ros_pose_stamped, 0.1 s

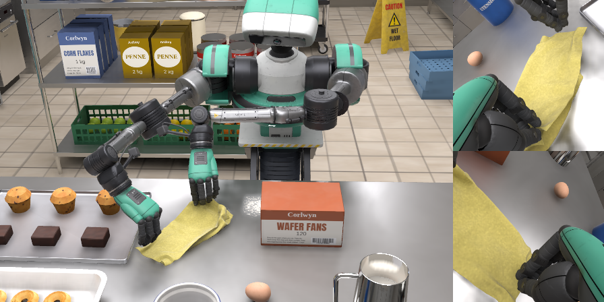R 649 -321 51, 0 -1 -100, 39 92 -1, 0, tips 13 40 125, 21 49 125, 4 50 125, -13 50 122, -27 53 109. L 492 -220 52, 2 0 -100, -99 -12 -2, 0, tips 15 -38 125, 22 -51 126, 4 -51 125, -12 -47 122, -28 -49 109. Camera 1702 -12 872, -87 -9 -48, -8 100 -4
right_pose: {position: {x: 0.6487, y: -0.3213, z: 0.0512}, orientation: {x: -0.199, y: -0.980, z: 0.006, w: 0.001}}
right_gripper: {position: 0.0000}
right_thumb: {thumb_x: 0.0134, thumb_y: 0.0399, thumb_z: 0.1246}
right_index: {index_x: 0.0215, index_y: 0.0487, index_z: 0.1251}
right_middle: {middle_x: 0.0042, middle_y: 0.0504, middle_z: 0.1254}
right_ring: {ring_x: -0.0128, ring_y: 0.0504, ring_z: 0.1220}
right_little: {little_x: -0.0273, little_y: 0.0530, little_z: 0.1090}
left_pose: {position: {x: 0.4922, y: -0.2205, z: 0.0523}, orientation: {x: -0.748, y: 0.664, z: -0.005, w: 0.006}}
left_gripper: {position: 0.0000}
left_thumb: {thumb_x: 0.0151, thumb_y: -0.0376, thumb_z: 0.1253}
left_index: {index_x: 0.0217, index_y: -0.0510, index_z: 0.1259}
left_middle: {middle_x: 0.0036, middle_y: -0.0507, middle_z: 0.1253}
left_ring: {ring_x: -0.0123, ring_y: -0.0469, ring_z: 0.1218}
left_little: {little_x: -0.0279, little_y: -0.0491, little_z: 0.1091}

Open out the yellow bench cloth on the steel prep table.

right_pose: {position: {x: 0.6485, y: -0.3190, z: 0.0497}, orientation: {x: -0.208, y: -0.978, z: -0.003, w: -0.003}}
right_gripper: {position: 0.0002}
right_thumb: {thumb_x: 0.0144, thumb_y: 0.0419, thumb_z: 0.1236}
right_index: {index_x: 0.0225, index_y: 0.0537, index_z: 0.1261}
right_middle: {middle_x: 0.0042, middle_y: 0.0514, middle_z: 0.1254}
right_ring: {ring_x: -0.0128, ring_y: 0.0524, ring_z: 0.1220}
right_little: {little_x: -0.0273, little_y: 0.0540, little_z: 0.1090}
left_pose: {position: {x: 0.4920, y: -0.2203, z: 0.0525}, orientation: {x: -0.748, y: 0.664, z: -0.004, w: 0.006}}
left_thumb: {thumb_x: 0.0160, thumb_y: -0.0526, thumb_z: 0.1202}
left_index: {index_x: 0.0204, index_y: -0.0429, index_z: 0.1228}
left_middle: {middle_x: 0.0039, middle_y: -0.0482, middle_z: 0.1240}
left_ring: {ring_x: -0.0123, ring_y: -0.0468, ring_z: 0.1218}
left_little: {little_x: -0.0276, little_y: -0.0492, little_z: 0.1091}
